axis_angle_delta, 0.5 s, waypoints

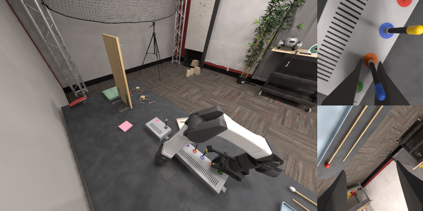R 363 -298 176, 74 4 -67, 37 81 46, 75. L 256 111 64, -10 26 -96, 91 41 2, 24. Camera -112 70 656, 44 63 -64, 82 -57 0

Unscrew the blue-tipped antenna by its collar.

right position: 0.0 0.0 0.0; rotation: 0.01 -0.18 -0.98 0.1
left position: -0.3 0.2 -0.2; rotation: 0.02 0.02 -1.00 55.7
